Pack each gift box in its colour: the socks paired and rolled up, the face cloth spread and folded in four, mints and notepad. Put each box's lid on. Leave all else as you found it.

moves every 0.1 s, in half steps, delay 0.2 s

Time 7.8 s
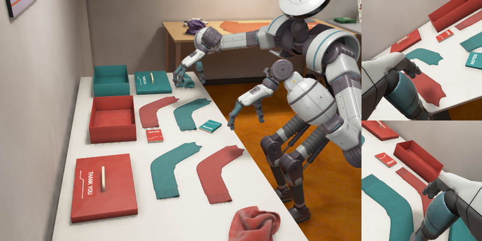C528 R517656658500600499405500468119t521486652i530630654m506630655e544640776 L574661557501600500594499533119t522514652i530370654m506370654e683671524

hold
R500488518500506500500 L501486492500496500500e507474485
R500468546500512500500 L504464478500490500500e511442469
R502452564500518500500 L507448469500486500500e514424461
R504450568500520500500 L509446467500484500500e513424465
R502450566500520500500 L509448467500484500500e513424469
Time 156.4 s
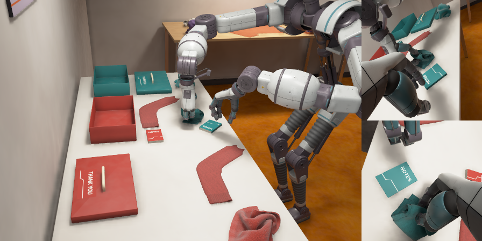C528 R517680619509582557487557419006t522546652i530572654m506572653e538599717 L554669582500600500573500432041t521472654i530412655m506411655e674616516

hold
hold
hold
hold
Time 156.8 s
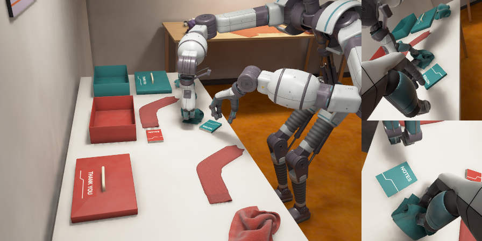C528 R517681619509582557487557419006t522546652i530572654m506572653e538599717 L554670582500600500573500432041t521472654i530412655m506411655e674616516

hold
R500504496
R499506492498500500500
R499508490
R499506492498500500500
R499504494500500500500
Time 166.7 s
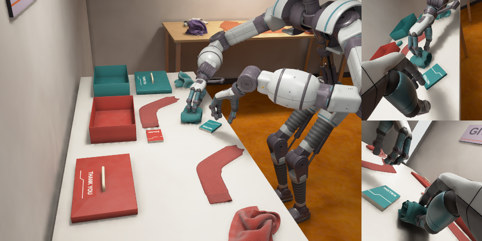C528 R521680628479587455463450421012t522543652i530574654m506576654e566636784 L554670582500600500573500432041t521472654i530412655m506411655e674616516

R486452503513508493500
R484454505513508493500
R484450505511510493500
R484452505513510493500
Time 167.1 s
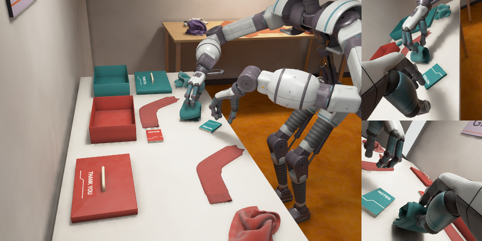C528 R519672629481591464458459419012t522543652i530574654m506576654e560627783 L554670582500600500573500432041t521472654i530412655m506411655e674616516

R484452503514508495500
R484456503512508495500
R490472503508506495500
hold
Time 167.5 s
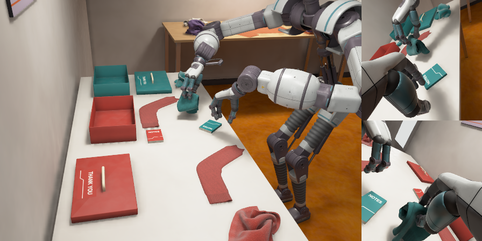C528 R516662631484595474450469419012t521543652i530574654m506576654e555619780 L554669582500600500573500432041t521472654i530412655m506411655e674616516

R500500500
hold
hold
hold
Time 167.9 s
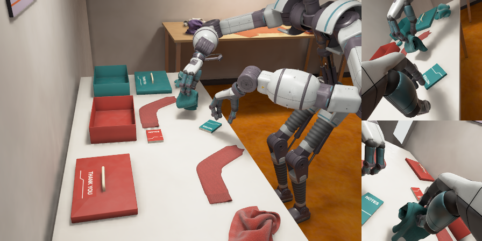C528 R515658631485596477448473419012t521543652i530574654m506576654e553617778 L554670582500600500573500432041t521472654i530412655m506411655e674616516

hold
hold
hold
hold
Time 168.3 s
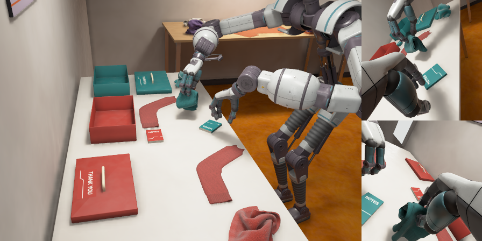C528 R515658631485596477448473419012t521543652i530574654m506576654e553617778 L554669582500600500573500432041t521472654i530412655m506411655e674616516

hold
hold
hold
hold
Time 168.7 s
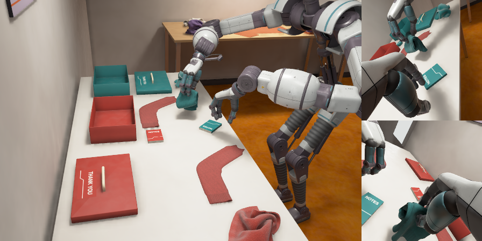C528 R514658631485596477448473419012t521543652i530574654m506576654e553617778 L554669582500600500573500432041t521472654i530412655m506411655e674616516

hold
hold
R478490522500508500500
R456482544500514500500e507480528
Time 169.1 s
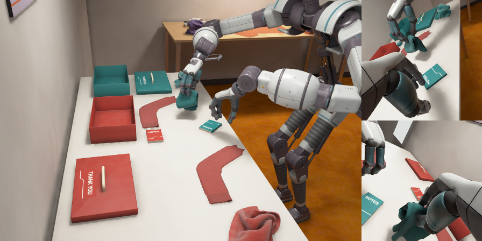C528 R514658631485596477448473419012t521543652i530574654m506576654e553617778 L554669582500600500573500432041t521472654i530412655m506411655e674616516

R447478553500516500500e509476531
R446480551500516500500e511482529
R446480551500516500500e511484527
R448482551500518500500e508484525
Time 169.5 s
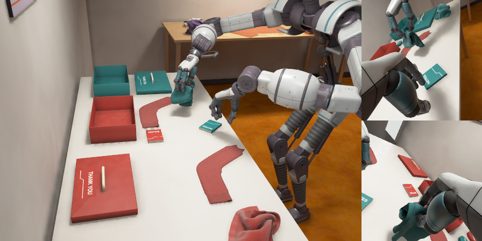C528 R507655639483596478441473424012t521543652i530574654m506576654e554614783 L554669582500600500573500432041t521472654i530412655m506411655e674616516

R446478551500518502500
R446478551500516502500
R446478551500516500500
R448482551502516500500
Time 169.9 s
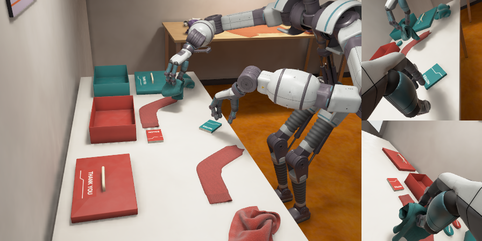C528 R495651650481596480432472432011t521543652i530574654m506576654e557610789 L554670582500600500573500432041t521472654i530412655m506411655e674616516

R444488549502516500500
R444496545500514500500e503488512
R442500544500514502500e503490508
R442498544500514502500e503494506
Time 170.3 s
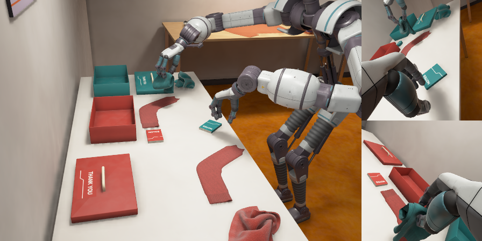C528 R483647661479596483424473440011t521543651i530574654m506576654e558608793 L554669582500600500573500432041t521472654i530412655m506411655e674616516

R442498544500514500500e503494506
R442500546500512500500
R440498544500512502500
R440498544500514502500
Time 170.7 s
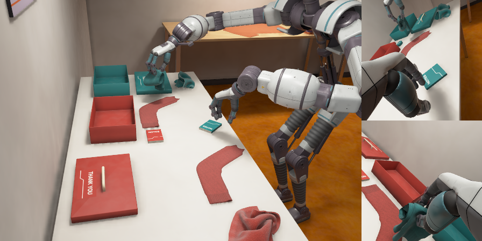C528 R471647671477596485419473448011t521543651i530574654m506576654e559606794 L554670582500600500573500432041t521472654i530412655m506411655e674616516

R442498544500514500500
R442498544502514500500
R442500544502514502500e493492495
R442498544500514502500
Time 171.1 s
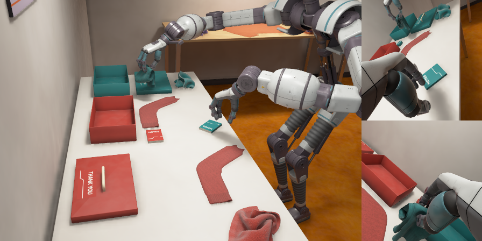C528 R458647681476596487414473456011t521543651i530574654m506576654e558606794 L554670582500600500573500432041t521472654i530412655m506411655e674616516

R442498546500512502500
R442498544500512502500
R442498544500514500500
R442498544500514500500
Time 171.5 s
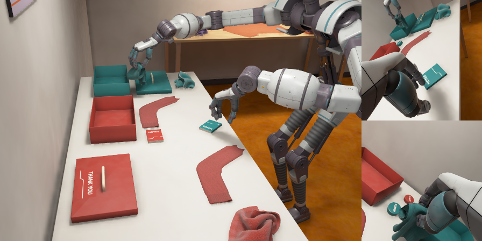C528 R445646690475596490410473465011t521543651i530574654m506576654e557605792 L554669582500600500573500432041t521472654i530412655m506411655e674616516

R442498544500514502500e489494485
R442498544500514502500e488492483
R442498544502512502500
R446500541502512502500
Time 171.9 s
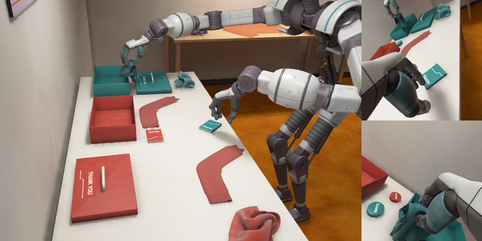C528 R432646700474596492407473474011t521543651i530574654m506576654e555604789 L554670582500600500573500432041t521472654i530412655m506411655e674616516

R466500525
R489498507
hold
hold
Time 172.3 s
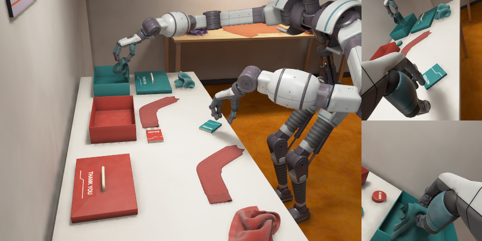C528 R421646709473596495406473481011t521543651i530574654m506576654e553603785 L554670582500600500573500432041t521472654i530412655m506411655e674616516

hold
hold
hold
R500500500
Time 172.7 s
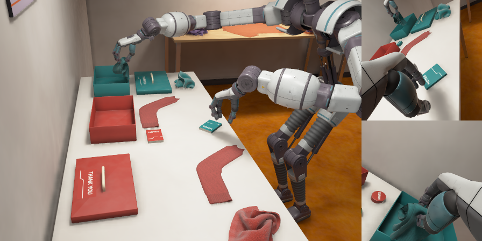C528 R421646708473596495406472481011t521543651i530574654m506576654e553604785 L554669582500600500573500432041t521472654i530412655m506411655e674616516

hold
hold
B501500500
B510500500
B525500500
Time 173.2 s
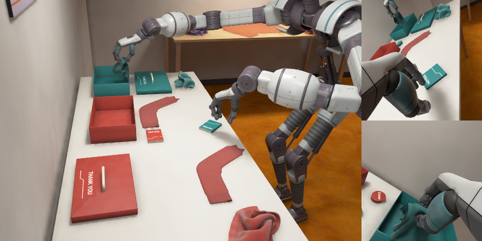C528 R421646708473596495406472481011t521543651i530574654m506576654e553604785 L554669582500600500573500432041t521472654i530412655m506411655e674616516

B539500499
B547500499
B546500499
B536500500
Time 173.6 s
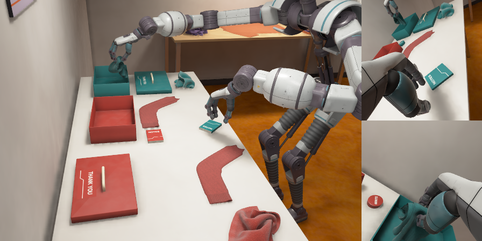C528 R414644706472596495406471481011t521543651i530574654m506576654e544604782 L547668580499600500573501432041t521472654i530412655m506411655e665616513

B519500500
hold
hold
hold
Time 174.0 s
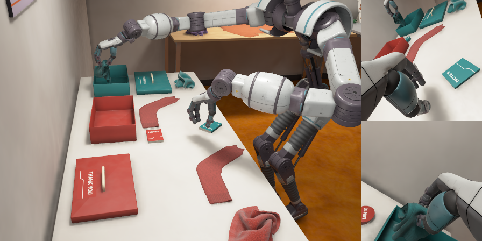C528 R396648700474596495406473481011t521543651i530574654m506576654e529604777 L529671574501600501573500431041t521472654i530412655m506411655e650616508

hold
hold
hold
hold
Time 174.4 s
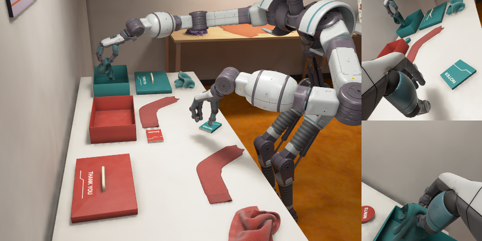C528 R399645701472596495406472481011t521543651i530574654m506576654e530604778 L532669575500600500573500431041t521472654i530412655m506411655e651616508

hold
hold
hold
hold
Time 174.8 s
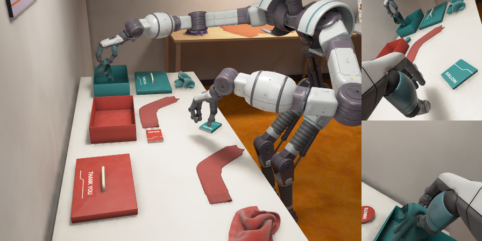C528 R398646701473596495406472481011t521543651i530574654m506576654e530604777 L531669575500600500573500431041t521472654i530412655m506411655e651616508

hold
hold
hold
hold
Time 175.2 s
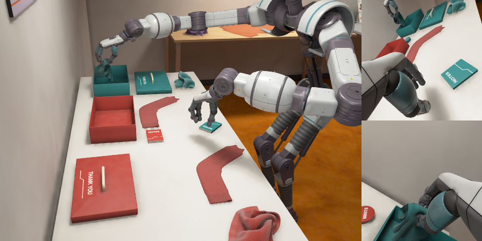C528 R398646701473596495406472481011t521543651i530574654m506576654e530604777 L531670575500600500573500431041t521472654i530412655m506411655e651616508

hold
hold
hold
R492514499500500498500
R482528500500500496500
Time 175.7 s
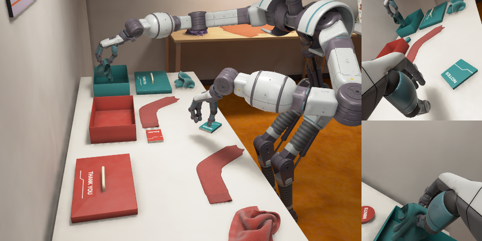C528 R398646701473596495406472481011t521543651i530574654m506576654e530604777 L531670575500600500573500431041t521472654i530412655m506411655e651616508

R478536498502500496500
R476534498502500496500
R478534498500500496500
R480534500500502496500
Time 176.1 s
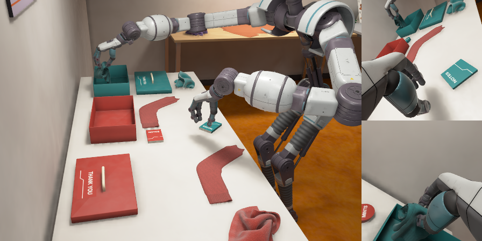C528 R394652701475597496405475481011t521543651i530574654m506576654e528605774 L531670575500600500573500431041t521472654i530412655m506411655e651616508

R480534498502502496500
R480534498502500496500
R488530497
R494528501
